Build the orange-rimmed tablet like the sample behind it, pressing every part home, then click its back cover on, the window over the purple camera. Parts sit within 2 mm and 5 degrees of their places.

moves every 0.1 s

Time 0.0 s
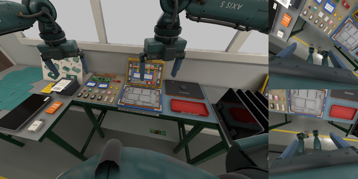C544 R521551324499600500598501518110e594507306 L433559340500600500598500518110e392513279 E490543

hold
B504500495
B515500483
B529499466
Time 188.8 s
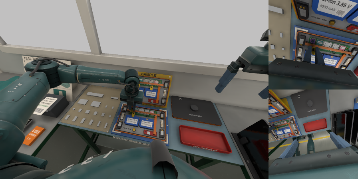C544 R580550304499600501598501479110e628515247 L499615333499600500598501479013e425545322 E512543

L549501481499500499500
L543502484
L532504487
L523504491
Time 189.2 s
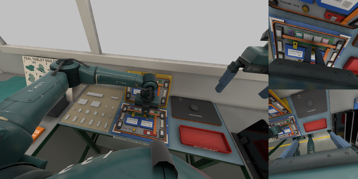C544 R580550304499600501598501479110e627515247 L515616327500600499598500479013e442546324 E512543

L512505496
L505505499
L501504499
hold
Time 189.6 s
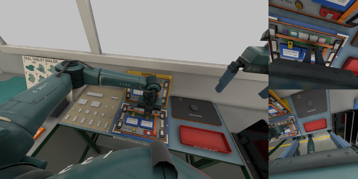C544 R580550304499600501598501479110e628515247 L518617326500600500598500479013e445547324 E512543

hold
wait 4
L500503500
L499506500
L499506500
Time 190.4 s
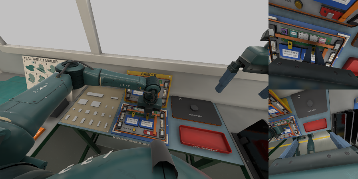C544 R580550304499600501598501479110e628515247 L518619326500600499598500479013e445548324 E512543

L499504500
L500504500
L500504500
L500503500
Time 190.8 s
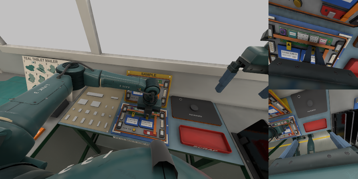C544 R580550304499600501598501479110e628515247 L518620326500600499598500479013e445549324 E512543

hold
hold
L499505500
L499508500
L499510500
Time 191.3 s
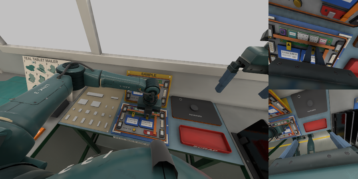C544 R580550304499600501598501479110e628515248 L518620326500600500598500479013e445549324 E512543

L499512500500500501500
L499515500
L499516500
hold
